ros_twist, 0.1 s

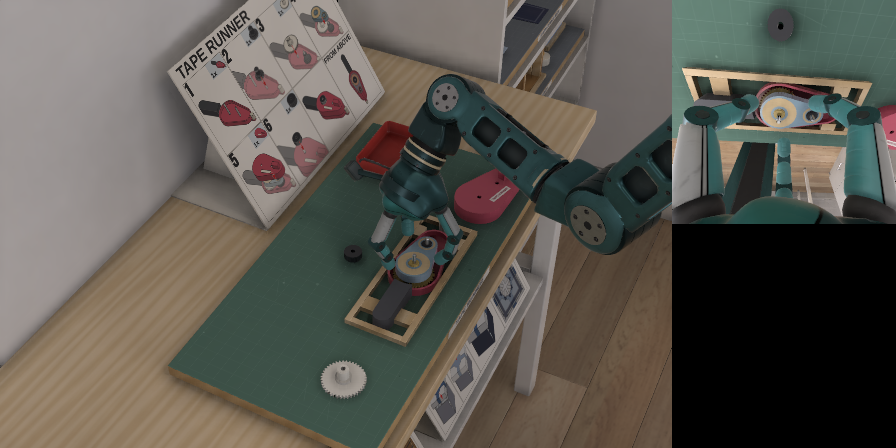R 505 27 76, 0 0 -100, -17 -99 0, 68, tips 0 -42 153, 36 21 152, -37 21 152. Camera -172 821 1098, 53 -50 -68, -71 -70 -3

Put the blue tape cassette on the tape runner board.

twist: {linear: {x: -0.001, y: -0.001, z: -0.064}, angular: {x: 0.00, y: 0.00, z: 0.00}}
gripper: {position: 0.055}
thumb: {thumb_x: 0.000, thumb_y: 0.060, thumb_z: 0.000}
index: {index_x: -0.050, index_y: -0.030, index_z: 0.000}
middle: {middle_x: 0.050, middle_y: -0.030, middle_z: 0.000}
